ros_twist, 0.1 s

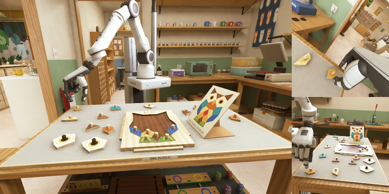R 250 -561 899, -1 -1 -100, -34 -94 2, 26, tips 21 34 177, 21 100 178, 9 62 105, -14 57 94, -30 55 84. Base. Camera 1107 -564 1119, -85 45 -27, 48 88 -1

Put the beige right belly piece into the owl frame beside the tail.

twist: {linear: {x: 0.011, y: -0.010, z: -0.024}, angular: {x: 0.00, y: 0.00, z: 0.00}}
gripper: {position: 0.024}
thumb: {thumb_x: 0.000, thumb_y: 0.024, thumb_z: 0.000}
index: {index_x: 0.001, index_y: -0.026, index_z: 0.000}
middle: {middle_x: 0.000, middle_y: 0.000, middle_z: 0.000}
ring: {ring_x: 0.000, ring_y: 0.000, ring_z: 0.000}
little: {little_x: 0.000, little_y: 0.000, little_z: 0.000}
cmd_vel: {linear: {x: 0.000, y: 0.000}, angular: {z: 0.00}}
